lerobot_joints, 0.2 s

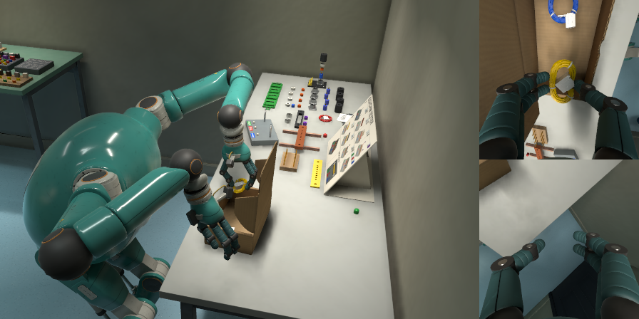R joints 133 107 -73 135 -78 91 -83, 418 -307 197, 35 -5 -93, 71 -63 30, 44, tips 0 -31 145, 12 30 147, -12 30 147. L joints 132 60 -77 124 -80 86 -96, 421 64 127, 18 -3 -98, -97 16 -18, 36, tips 0 31 146, 12 -23 147, -12 -22 147. Torso joints 352. Base. Camera 532 -1084 943, -9 84 -53, 99 12 3
{"right_j1.pos": 133.1, "right_j2.pos": 107.3, "right_j3.pos": -73.4, "right_j4.pos": 134.6, "right_j5.pos": -77.9, "right_j6.pos": 90.6, "right_j7.pos": -82.5, "right_grip.pos": 35, "right_thumb_x.pos": 0.0, "right_thumb_y.pos": -30.9, "right_thumb_z.pos": 145.4, "right_index_x.pos": 11.5, "right_index_y.pos": 29.6, "right_index_z.pos": 146.7, "right_middle_x.pos": -11.5, "right_middle_y.pos": 29.8, "right_middle_z.pos": 146.6, "left_j1.pos": 131.9, "left_j2.pos": 59.8, "left_j3.pos": -77.4, "left_j4.pos": 124.0, "left_j5.pos": -80.0, "left_j6.pos": 85.9, "left_j7.pos": -95.8, "left_grip.pos": 29, "left_thumb_x.pos": 0.0, "left_thumb_y.pos": 30.7, "left_thumb_z.pos": 145.5, "left_index_x.pos": 11.5, "left_index_y.pos": -22.5, "left_index_z.pos": 146.7, "left_middle_x.pos": -11.5, "left_middle_y.pos": -22.3, "left_middle_z.pos": 146.9, "t1.pos": 351.9, "forward.pos": 0.0, "left.pos": 0.0, "turn_left.pos": 0.0}

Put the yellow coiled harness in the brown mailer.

{"right_j1.pos": 133.1, "right_j2.pos": 107.2, "right_j3.pos": -73.4, "right_j4.pos": 134.6, "right_j5.pos": -78.0, "right_j6.pos": 90.6, "right_j7.pos": -82.4, "right_grip.pos": 34, "right_thumb_x.pos": 0.0, "right_thumb_y.pos": -30.7, "right_thumb_z.pos": 145.4, "right_index_x.pos": 11.5, "right_index_y.pos": 29.7, "right_index_z.pos": 146.6, "right_middle_x.pos": -11.5, "right_middle_y.pos": 29.6, "right_middle_z.pos": 146.6, "left_j1.pos": 130.1, "left_j2.pos": 59.2, "left_j3.pos": -78.4, "left_j4.pos": 123.0, "left_j5.pos": -82.3, "left_j6.pos": 85.0, "left_j7.pos": -96.6, "left_grip.pos": 25, "left_thumb_x.pos": 0.0, "left_thumb_y.pos": 28.5, "left_thumb_z.pos": 145.4, "left_index_x.pos": 11.5, "left_index_y.pos": -21.1, "left_index_z.pos": 146.4, "left_middle_x.pos": -11.5, "left_middle_y.pos": -20.5, "left_middle_z.pos": 146.5, "t1.pos": 351.9, "forward.pos": 0.0, "left.pos": 0.1, "turn_left.pos": 0.0}
